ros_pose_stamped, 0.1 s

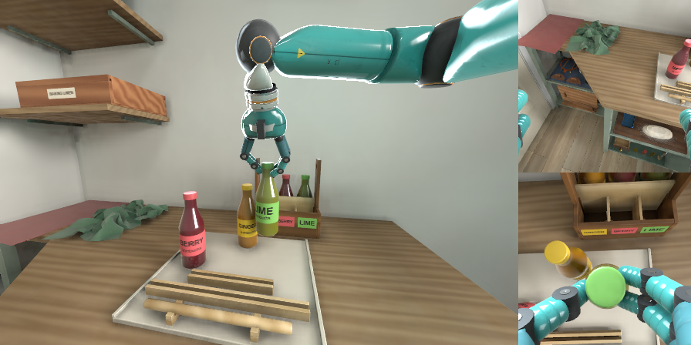R 491 -328 242, 32 -36 -88, -74 -67 0, 18, tips 0 -18 144, 12 19 146, -12 16 145. L 416 295 375, 70 -45 -56, -55 -83 -3, 126, tips 0 75 145, 12 -74 147, -12 -74 147. Base. Head -39 9. Camera 181 -58 300, 77 -61 -16, -62 -78 0
right_pose: {position: {x: 0.4907, y: -0.3280, z: 0.2419}, orientation: {x: 0.886, y: -0.392, z: 0.226, w: 0.102}}
right_gripper: {position: 0.0183}
right_thumb: {thumb_x: 0.0000, thumb_y: -0.0178, thumb_z: 0.1441}
right_index: {index_x: 0.0115, index_y: 0.0190, index_z: 0.1464}
right_middle: {middle_x: -0.0115, middle_y: 0.0162, middle_z: 0.1451}
left_pose: {position: {x: 0.4160, y: 0.2948, z: 0.3746}, orientation: {x: 0.843, y: -0.261, z: 0.454, w: 0.124}}
left_gripper: {position: 0.1261}
left_thumb: {thumb_x: 0.0000, thumb_y: 0.0751, thumb_z: 0.1454}
left_index: {index_x: 0.0115, index_y: -0.0741, index_z: 0.1465}
left_middle: {middle_x: -0.0115, middle_y: -0.0741, middle_z: 0.1465}
base: {forward: 0.0000, left: 0.0000, turn_left: 0.000}
head: {pan: -0.672, tilt: 0.163}

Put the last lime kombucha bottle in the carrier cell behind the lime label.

right_pose: {position: {x: 0.4890, y: -0.3748, z: 0.2588}, orientation: {x: 0.860, y: -0.448, z: 0.214, w: 0.120}}
right_gripper: {position: 0.0034}
right_thumb: {thumb_x: 0.0000, thumb_y: 0.0020, thumb_z: 0.1351}
right_index: {index_x: 0.0115, index_y: -0.0005, index_z: 0.1385}
right_middle: {middle_x: -0.0115, middle_y: 0.0028, middle_z: 0.1400}
left_pose: {position: {x: 0.4162, y: 0.2953, z: 0.3743}, orientation: {x: 0.843, y: -0.261, z: 0.453, w: 0.124}}
base: {forward: 0.0002, left: 0.0002, turn_left: 0.000}
head: {pan: -0.670, tilt: 0.164}
